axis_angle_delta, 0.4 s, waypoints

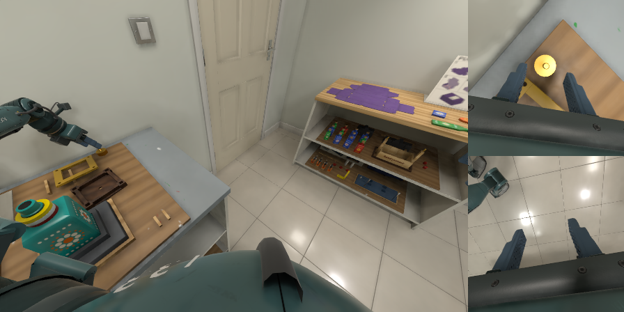R 379 -361 271, 0 1 -100, 88 -47 0, 63. L 478 693 75, 41 -1 -91, -1 -100 0, 54. Base. Head 12 43. Camera 111 17 475, 72 15 -68, 21 -98 0

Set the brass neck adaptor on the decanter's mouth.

right position: 0.0 0.0 0.0
left position: 1.7 0.1 -4.4; rotation: -0.22 0.94 0.25 0.5
base: 0.0 0.0 0.0
